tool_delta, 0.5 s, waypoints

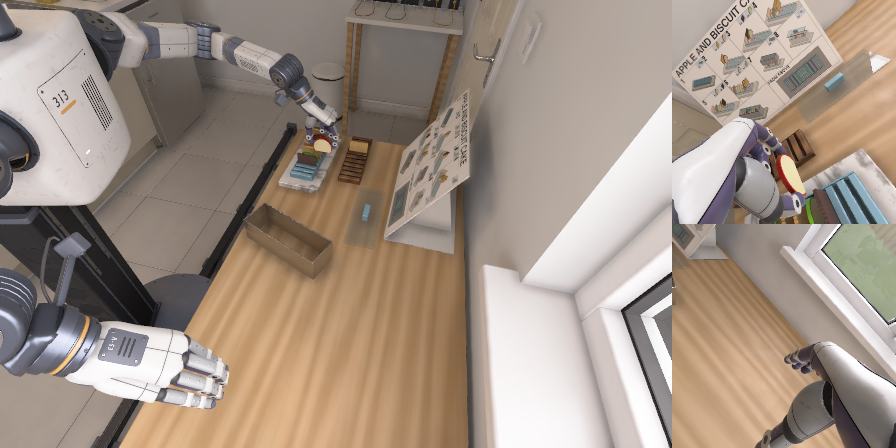R -199 483 160, 0 100 0, 100 0 4, 96, tips 15 -12 123, 21 106 124, 4 106 125, -13 107 122, -28 104 102. L -20 607 881, 1 100 1, -97 1 26, 34, tips 15 -13 124, 15 -79 125, 6 -45 63, -10 -42 57, -22 -42 51. Base. Camera 732, 2 74 67, 100 -3 0

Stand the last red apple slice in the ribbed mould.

R500500500500500500500 L527551540499501502484t500490499i501509499m500500500r500500500l500500500 B500500500
